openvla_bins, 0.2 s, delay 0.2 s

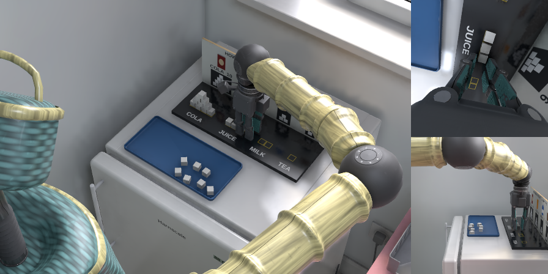R 112 -25 1792, 1 66 76, 60 -61 52, 24. Base. Camera 2236, 0 -65 -76

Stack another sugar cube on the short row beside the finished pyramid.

120 133 116 128 128 129 54 128 128 128
